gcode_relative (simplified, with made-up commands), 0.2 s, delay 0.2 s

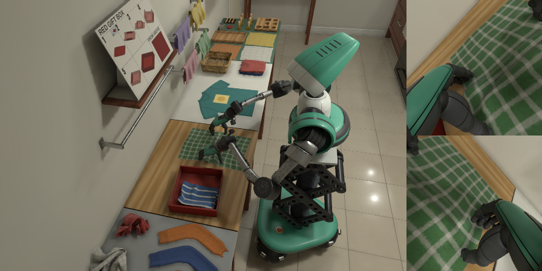R 524 -107 15, 0 -2 -100, 99 17 0, 54, tips 15 12 124, 21 81 126, 4 82 125, -13 82 122, -27 84 109. L 519 108 14, 1 0 -100, -99 17 -1, 96, tips 15 12 123, 22 -106 124, 4 -106 125, -12 -106 122, -28 -105 102. Base. Camera 195 1247 1303, 22 -70 -68, -97 -25 -6

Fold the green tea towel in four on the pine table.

T1 G91 G1 X0.1 Y0.4 Z4.7 A0.0 B0.0 C0.0 S54.5
T1 M100 (index) 0.0 -1.1 1.0
T2 G91 G1 X-0.2 Y-0.2 Z5.1 A0.0 B0.1 C0.0 S96.0
